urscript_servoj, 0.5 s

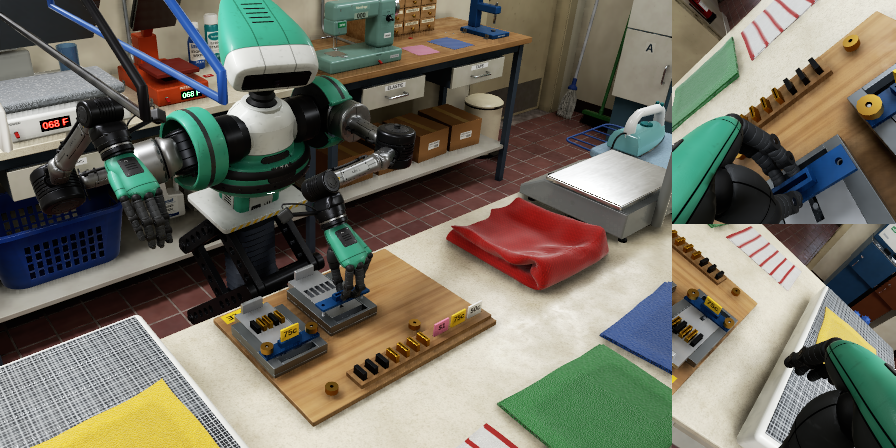R joints -49 73 104 116 95 -98 10, 340 -466 263, 0 0 -100, 100 0 0, 96, tips 15 -12 123, 21 106 124, 4 106 125, -13 107 122, -28 104 102. L joints 99 -2 -85 78 53 -86 75, 537 -154 78, -2 1 -100, -100 7 2, 9, tips 15 -35 125, 24 -58 126, 6 -59 125, -10 -43 55, -22 -42 51. Torso joints 214. Base. Camera 1347 -924 870, -64 59 -49, 67 74 2
servoj([-0.8572, 1.2764, 1.8193, 2.0314, 1.6661, -1.7019, 0.1758]) # right
rq_move(0) # right
set_thumb([0.015, -0.012, 0.123]) # right
set_index([0.021, 0.106, 0.124]) # right
set_middle([0.004, 0.106, 0.125]) # right
set_ring([-0.013, 0.107, 0.122]) # right
set_little([-0.028, 0.104, 0.102]) # right
servoj([1.7197, -0.0301, -1.4856, 1.3567, 0.9305, -1.4944, 1.3144]) # left
rq_move(232) # left
set_thumb([0.015, -0.035, 0.125]) # left
set_index([0.024, -0.058, 0.126]) # left
set_middle([0.006, -0.059, 0.125]) # left
set_ring([-0.010, -0.043, 0.055]) # left
set_little([-0.022, -0.042, 0.051]) # left
set_torso([0.214])
set_base([0.000, 0.000, 0.0000])

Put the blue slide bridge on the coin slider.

servoj([-0.8572, 1.2771, 1.8194, 2.0320, 1.6661, -1.7020, 0.1768]) # right
servoj([1.6981, -0.0247, -1.4997, 1.3620, 0.9109, -1.4788, 1.3238]) # left
rq_move(255) # left
set_thumb([0.018, -0.053, 0.119]) # left
set_index([0.022, -0.048, 0.122]) # left
set_middle([0.005, -0.050, 0.122]) # left
set_ring([-0.010, -0.043, 0.056]) # left
set_base([0.000, 0.000, -0.0002])
